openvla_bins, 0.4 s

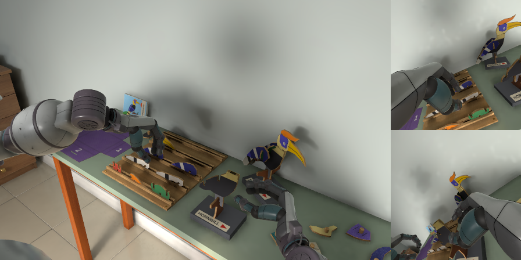R 137 170 815, -76 -21 62, 64 -41 65, 36, tips 22 30 153, 34 86 154, 9 87 154. L -136 73 952, 23 82 52, -56 55 -62, 21, tips 21 -37 154, 34 -79 154, 10 -79 155. Base. Camera 697, 1 -86 -51

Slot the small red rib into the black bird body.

127 124 129 130 123 134 77 128 128 128 128 128 128 128 128 128 72 120 164 134 113 156 45 128 128 128 128 128 128 128 128 128 128 128 128
